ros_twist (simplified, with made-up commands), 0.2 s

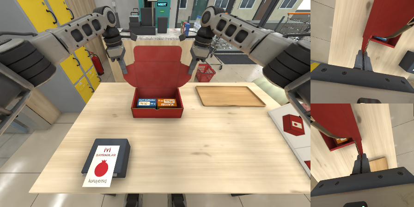R 603 -177 185, 2 14 -99, 99 -11 0, 2. L 606 151 185, 1 -14 -99, -100 -9 0, 2. Base. Head 0 45. Camera 121 0 439, 71 0 -71, 0 -100 0

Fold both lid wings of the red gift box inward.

right_twist: {linear: {x: -0.054, y: 0.015, z: 0.000}, angular: {x: 0.00, y: 0.00, z: -1.08}}
right_gripper: {position: 0.000}
left_twist: {linear: {x: -0.052, y: -0.014, z: 0.000}, angular: {x: 0.01, y: 0.00, z: 1.06}}
left_gripper: {position: 0.000}
cmd_vel: {linear: {x: 0.000, y: 0.000}, angular: {z: 0.00}}
head: {pan: 0.00, tilt: 0.00}
